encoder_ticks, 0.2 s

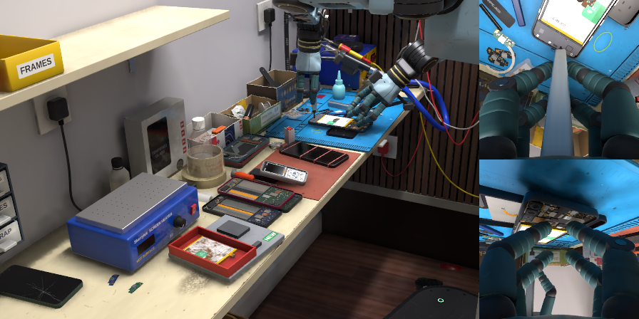R joints 33 47 -85 124 2 -49 -36, 377 -26 44, 54 47 -70, -66 75 0, 14, tips 18 -15 132, 19 15 131, -19 15 131, -19 -15 131. L joints 88 7 -115 71 -88 66 -163, 513 18 79, 7 3 -100, -67 74 -2, 7, tips 19 13 131, 19 -10 131, -19 -5 130, -19 5 130. Torso joints 691. Base. Camera -528 1255 645, 66 -62 -42, -70 -71 -5
2422,2582,1085,3455,2067,1491,1637,14,18,-15,132,19,15,131,-19,15,131,-19,-15,131,3054,2130,740,2854,1051,2796,192,7,19,13,131,19,-10,131,-19,-5,130,-19,5,130,691,0,0,2048

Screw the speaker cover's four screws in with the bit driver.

2419,2577,1083,3444,2062,1495,1639,19,19,-16,132,19,19,133,-19,15,131,-19,-15,131,3065,2132,738,2870,1050,2803,283,0,19,-2,124,17,15,117,-19,15,118,-19,-15,117,691,0,0,2048
